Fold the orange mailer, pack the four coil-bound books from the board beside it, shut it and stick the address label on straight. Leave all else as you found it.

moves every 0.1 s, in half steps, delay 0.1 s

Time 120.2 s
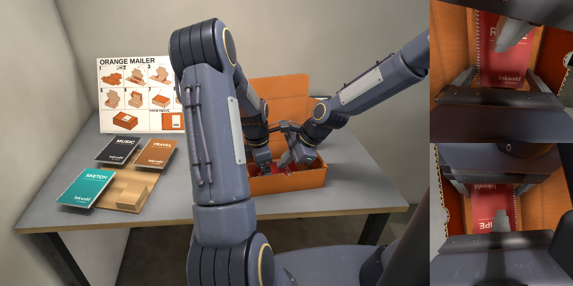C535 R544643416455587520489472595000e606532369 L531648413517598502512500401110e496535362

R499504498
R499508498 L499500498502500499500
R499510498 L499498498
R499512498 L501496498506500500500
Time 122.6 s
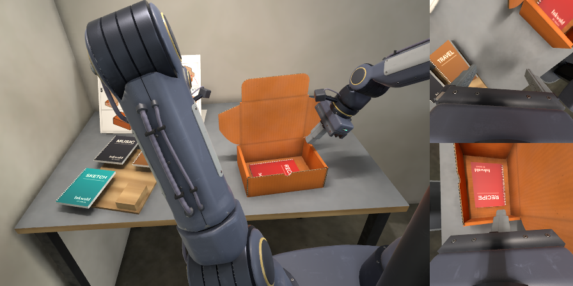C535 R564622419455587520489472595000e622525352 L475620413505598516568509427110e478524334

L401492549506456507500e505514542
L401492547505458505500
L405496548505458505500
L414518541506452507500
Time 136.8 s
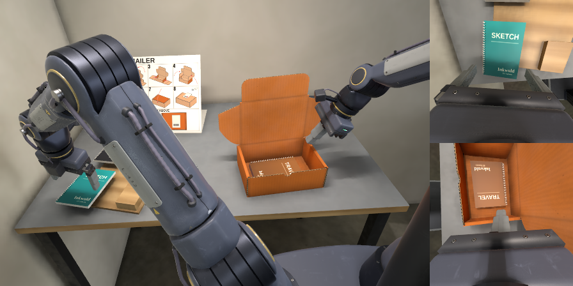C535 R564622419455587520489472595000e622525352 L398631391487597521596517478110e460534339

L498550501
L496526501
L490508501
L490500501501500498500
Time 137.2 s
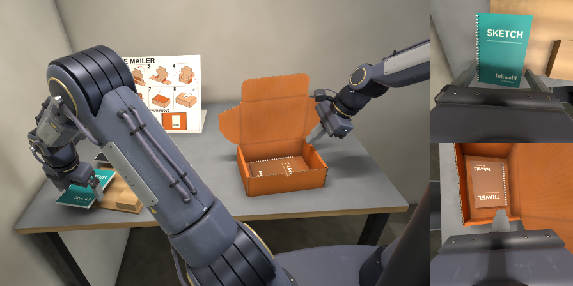C535 R564622419455587520489472595000e622525352 L397638392487597521596517478110e457537341

L492500500498500494500
L496504499497500488500
L500506500495500483500
L502508499496500478500
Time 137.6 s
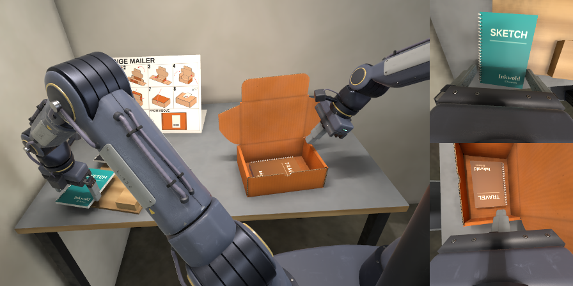C535 R564622419455587520489472595000e622525352 L395640392495598519597509478110e454541343

L502506499497500480500
L501506498
hold
hold
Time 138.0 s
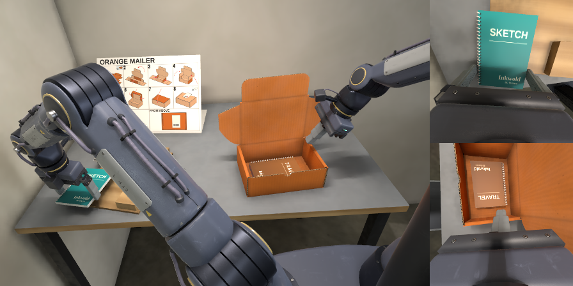C535 R564622419455587520489472595000e622525352 L395640392503598517598501478110e451544345

hold
L501502498499500498490
hold
hold
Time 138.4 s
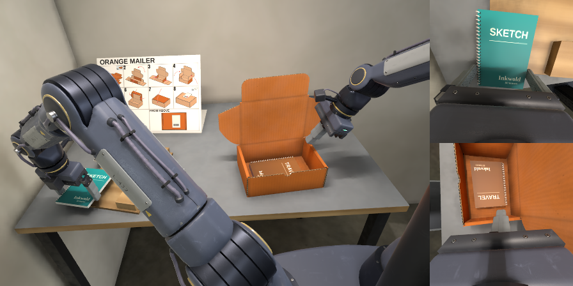C535 R564622419455587520489472595000e622525352 L395641392504598517597500478110e450545345

hold
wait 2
L501494498
L503474497
L508452498500502500500
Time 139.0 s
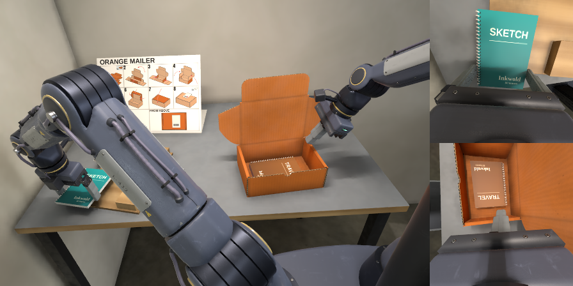C535 R564622419455587520489472595000e622525352 L395640392505598517597499478109e450545345

L539448498501510502500
L574456499501518502500
L601468500500526500500
L614476499499530498500
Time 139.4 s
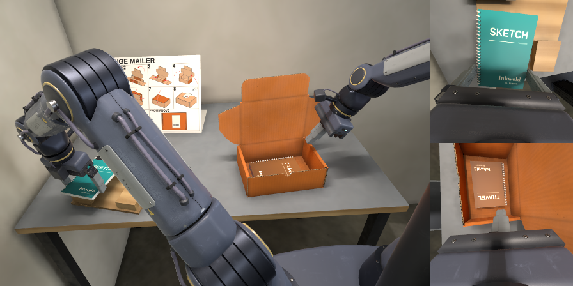C535 R564622419455587520489472595000e622525352 L408631392505598517594500467109e458535338

L617482498500530500500
L617482498500530500500
L617482498500530500500
L617484498499532498500
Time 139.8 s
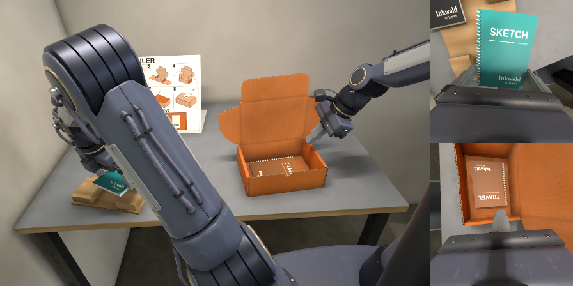C535 R564622419455587520489472595000e622525352 L429628392508599515586501450109e464529332

L617484498499530498500
L615482499499530498500
L613482497500530500500
L615484499500530500500
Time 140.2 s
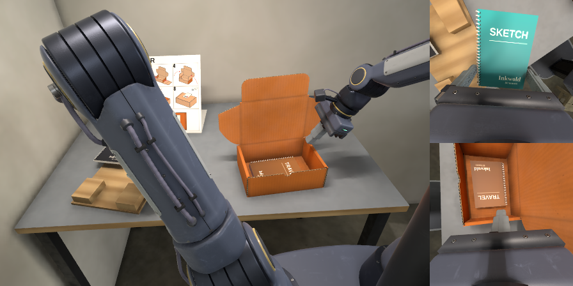C535 R564622419455587520489472595000e622525352 L455624392512599512572500430109e471524323

L618486502499532498500
L616486507499532498500
L616488515501534498500
L616492523502534499500
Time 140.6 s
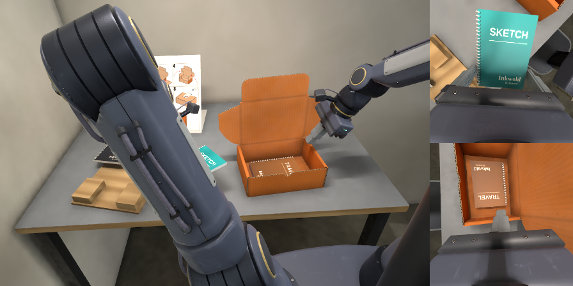C535 R564622419455587520489472595000e622525352 L476622393514599510556500417109e473523321

L612496533500536500500
L607500538500536500500e524504560
L606502541499534498500
L608502540501532498500
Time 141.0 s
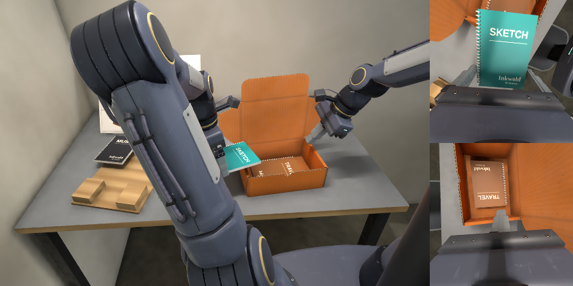C535 R564622419455587520489472595000e622525352 L502622402516599505531500405109e478524333

L605502539501528498500
L609504538502522499500
L606506534500514500500
L601508529500510500500
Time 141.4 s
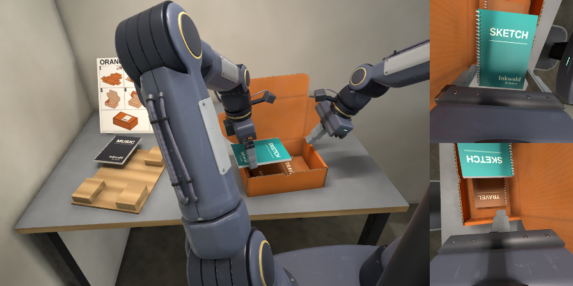C535 R564622419455587520489472595000e622525352 L521623409517599503516500401109e483526343

L565504518502506499500
hold
L499498498501500498500
hold
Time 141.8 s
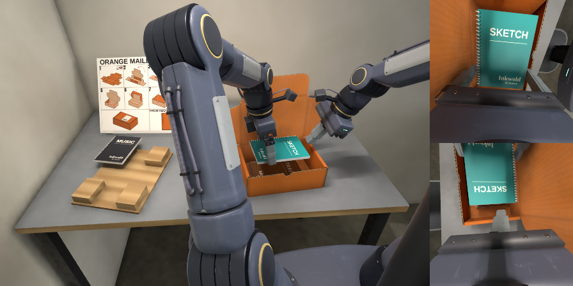C535 R565622419455587520489472595000e622525352 L532624412517599502512500401109e490528351

hold
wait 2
L498498499
L496498499
hold
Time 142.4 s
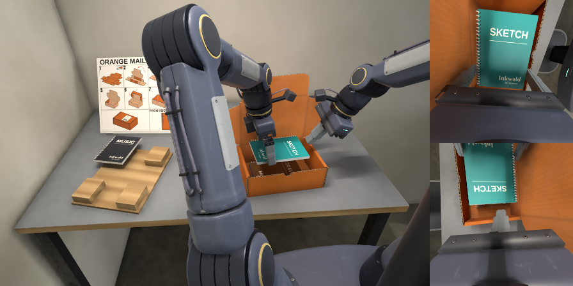C535 R565622419455587520489472595000e622525352 L532624412517598502512500401109e489528351

hold
hold
L499528498
R493502498 L500558500
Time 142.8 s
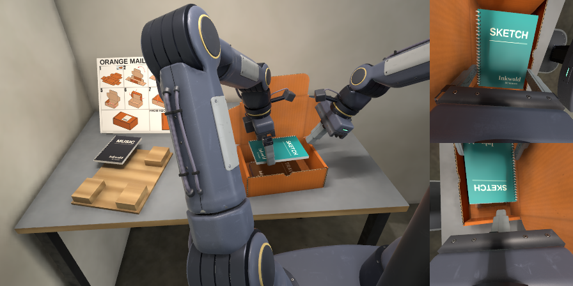C535 R565622419455587520489472595000e622525352 L532624412517598502512500401109e489528351

R468518496 L500576500
R438534491 L500576500
R420542488 L499554498
R420544488 L499528498
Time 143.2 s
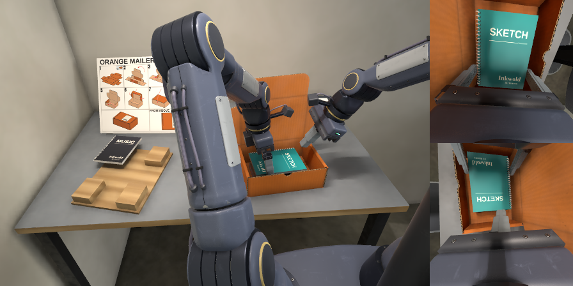C535 R558626418455587520489472595000e619526356 L532638413517598502512500401109e491532358

R435546490 L499512498
R454546491 L499510498
R478530495 L499506498
hold
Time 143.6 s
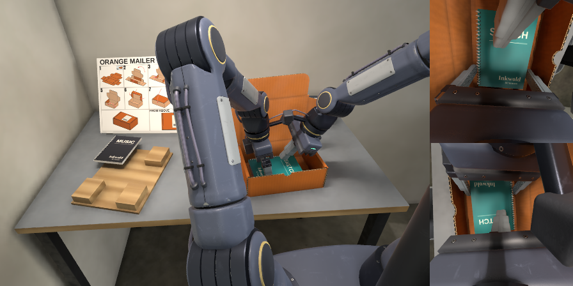C535 R545636417455587520489472595000e609529364 L532643413518598502512500401109e491534360

hold
R499498498
L499498498500500500500
hold
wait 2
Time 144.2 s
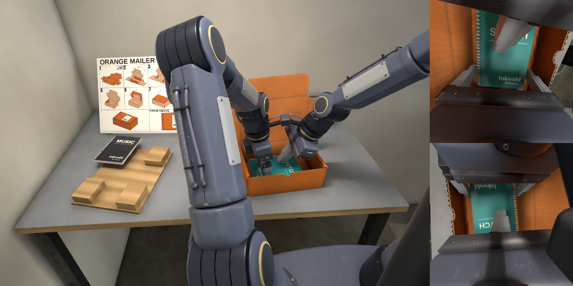C535 R544637417455587520489472595000e608530366 L531643413517598503512501401109e491534360

R501500498 L501498498500500500510
R499502498
R500502500
R500502500
R499502498
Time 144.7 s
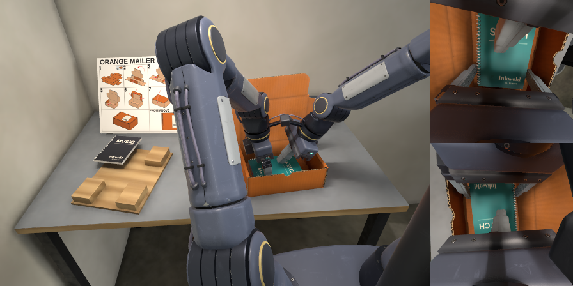C535 R544638417455587520489472595000e608530366 L532643413517598503512501401110e491534360

R499504498 L499500498
R499508498
R501512498
R501512498 L499498498504500501500
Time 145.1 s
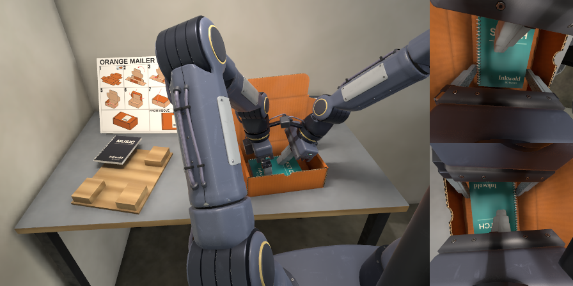C535 R544639417455587520489472595000e608531367 L532643413517598503512501401110e491534360

R499510498 L501494498509500502500
R499510498 L501486498
R500512500 L501478498
L500468500
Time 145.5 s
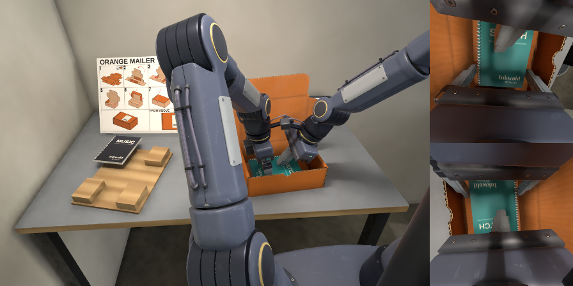C535 R544640416455587520489472595000e608531368 L532641413516598507512505401110e492532358

L499458498498502499500
L491436496494500500500
R504508499 L476416494492498500500
R512486499 L446426483496490499500
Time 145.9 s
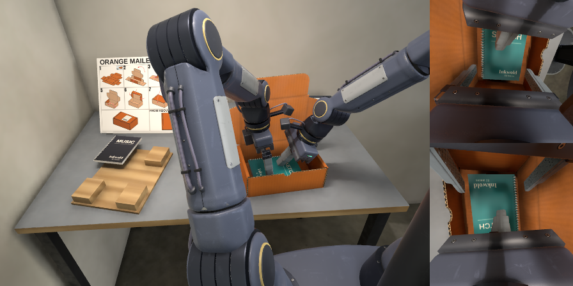C535 R544640416455587520489472595000e608531368 L530631412517598504512502401110e490530354

R525460502 L418454472498480501500
R547436506 L398474465501472502500
R570434507 L394486466503470503500
R587434508 L385492472503468503500
